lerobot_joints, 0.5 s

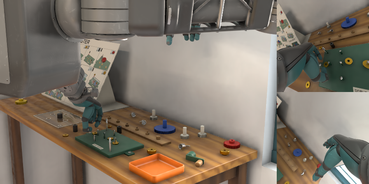R joints 88 47 -74 120 -119 91 -111, 514 -129 1134, 0 0 -100, 100 0 0, 96, tips 15 -12 123, 21 106 124, 4 106 125, -13 107 122. L joints 42 47 -79 121 13 -84 89, 439 144 824, 0 0 -100, -98 -22 0, 18, tips 17 -24 107, 17 -70 108, 6 -43 74, -10 -40 66. Torso joints 370. Base. Camera -546 -700 1278, 80 54 -24, 56 -83 -1
{"right_j1.pos": 88.4, "right_j2.pos": 46.6, "right_j3.pos": -74.1, "right_j4.pos": 119.8, "right_j5.pos": -118.9, "right_j6.pos": 91.1, "right_j7.pos": -110.8, "right_grip.pos": 100, "right_thumb_x.pos": 14.9, "right_thumb_y.pos": -12.0, "right_thumb_z.pos": 123.1, "right_index_x.pos": 21.1, "right_index_y.pos": 105.6, "right_index_z.pos": 124.2, "right_middle_x.pos": 3.9, "right_middle_y.pos": 106.3, "right_middle_z.pos": 125.3, "right_ring_x.pos": -12.5, "right_ring_y.pos": 106.7, "right_ring_z.pos": 121.6, "left_j1.pos": 42.4, "left_j2.pos": 46.6, "left_j3.pos": -79.3, "left_j4.pos": 121.2, "left_j5.pos": 12.7, "left_j6.pos": -83.7, "left_j7.pos": 89.4, "left_grip.pos": 19, "left_thumb_x.pos": 16.6, "left_thumb_y.pos": -23.7, "left_thumb_z.pos": 106.6, "left_index_x.pos": 17.3, "left_index_y.pos": -69.8, "left_index_z.pos": 107.8, "left_middle_x.pos": 6.4, "left_middle_y.pos": -43.3, "left_middle_z.pos": 74.3, "left_ring_x.pos": -9.9, "left_ring_y.pos": -40.2, "left_ring_z.pos": 66.1, "t1.pos": 370.4, "forward.pos": 0.0, "left.pos": 0.0, "turn_left.pos": 0.0}

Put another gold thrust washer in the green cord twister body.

{"right_j1.pos": 88.3, "right_j2.pos": 46.7, "right_j3.pos": -74.1, "right_j4.pos": 119.9, "right_j5.pos": -118.9, "right_j6.pos": 91.1, "right_j7.pos": -110.8, "right_grip.pos": 100, "right_thumb_x.pos": 14.9, "right_thumb_y.pos": -12.0, "right_thumb_z.pos": 123.1, "right_index_x.pos": 21.1, "right_index_y.pos": 105.6, "right_index_z.pos": 124.3, "right_middle_x.pos": 3.9, "right_middle_y.pos": 106.3, "right_middle_z.pos": 125.3, "right_ring_x.pos": -12.6, "right_ring_y.pos": 106.7, "right_ring_z.pos": 121.6, "left_j1.pos": 41.1, "left_j2.pos": 45.2, "left_j3.pos": -80.0, "left_j4.pos": 118.6, "left_j5.pos": 10.8, "left_j6.pos": -82.2, "left_j7.pos": 90.1, "left_grip.pos": 8, "left_thumb_x.pos": 17.6, "left_thumb_y.pos": -28.7, "left_thumb_z.pos": 106.6, "left_index_x.pos": 17.6, "left_index_y.pos": -59.9, "left_index_z.pos": 108.4, "left_middle_x.pos": 6.4, "left_middle_y.pos": -43.3, "left_middle_z.pos": 74.4, "left_ring_x.pos": -9.9, "left_ring_y.pos": -40.5, "left_ring_z.pos": 65.9, "t1.pos": 370.2, "forward.pos": 0.0, "left.pos": 0.1, "turn_left.pos": 0.0}
